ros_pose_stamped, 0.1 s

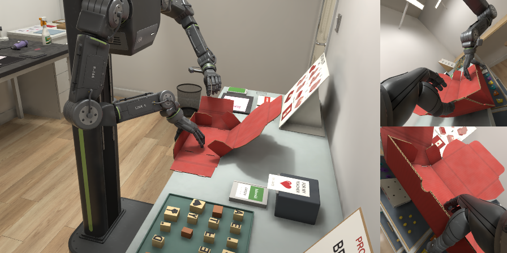R 312 -48 814, 2 0 -100, 96 28 2, 81, tips 14 -6 103, 18 89 104, 3 90 105, -11 90 102, -23 87 86. L 330 198 932, 22 -50 -84, -32 77 -55, 36, tips 14 -16 104, 18 -65 105, 4 -65 105, -11 -66 102, -24 -67 92. Base. Camera 590 -1135 1430, -22 87 -44, 96 27 5
right_pose: {position: {x: 0.3117, y: -0.0485, z: 0.8136}, orientation: {x: 0.599, y: 0.800, z: 0.006, w: 0.006}}
right_gripper: {position: 0.0806}
right_thumb: {thumb_x: 0.0135, thumb_y: -0.0062, thumb_z: 0.1029}
right_index: {index_x: 0.0180, index_y: 0.0889, index_z: 0.1043}
right_middle: {middle_x: 0.0033, middle_y: 0.0898, middle_z: 0.1050}
right_ring: {ring_x: -0.0106, ring_y: 0.0898, ring_z: 0.1025}
right_little: {little_x: -0.0233, little_y: 0.0872, little_z: 0.0861}
left_pose: {position: {x: 0.3300, y: 0.1984, z: 0.9322}, orientation: {x: -0.191, y: 0.939, z: -0.279, w: 0.062}}
left_gripper: {position: 0.0363}
left_thumb: {thumb_x: 0.0138, thumb_y: -0.0164, thumb_z: 0.1038}
left_index: {index_x: 0.0180, index_y: -0.0654, index_z: 0.1053}
left_middle: {middle_x: 0.0035, middle_y: -0.0653, middle_z: 0.1055}
left_ring: {ring_x: -0.0106, ring_y: -0.0663, ring_z: 0.1019}
left_little: {little_x: -0.0235, little_y: -0.0673, little_z: 0.0922}
base: {forward: 0.0000, left: 0.0000, turn_left: 0.000}

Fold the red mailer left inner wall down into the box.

right_pose: {position: {x: 0.3105, y: -0.0490, z: 0.8082}, orientation: {x: 0.598, y: 0.802, z: 0.000, w: 0.000}}
right_gripper: {position: 0.0800}
right_thumb: {thumb_x: 0.0131, thumb_y: -0.0061, thumb_z: 0.1037}
right_index: {index_x: 0.0179, index_y: 0.0887, index_z: 0.1039}
right_middle: {middle_x: 0.0048, middle_y: 0.0843, middle_z: 0.1065}
right_ring: {ring_x: -0.0106, ring_y: 0.0899, ring_z: 0.1025}
right_little: {little_x: -0.0235, little_y: 0.0882, little_z: 0.0852}
left_pose: {position: {x: 0.3319, y: 0.2666, z: 0.9149}, orientation: {x: -0.105, y: 0.949, z: -0.297, w: 0.033}}
left_gripper: {position: 0.0391}
left_thumb: {thumb_x: 0.0135, thumb_y: -0.0141, thumb_z: 0.1041}
left_index: {index_x: 0.0180, index_y: -0.0653, index_z: 0.1053}
left_ring: {ring_x: -0.0106, ring_y: -0.0665, ring_z: 0.1020}
base: {forward: -0.0002, left: 0.0001, turn_left: 0.000}
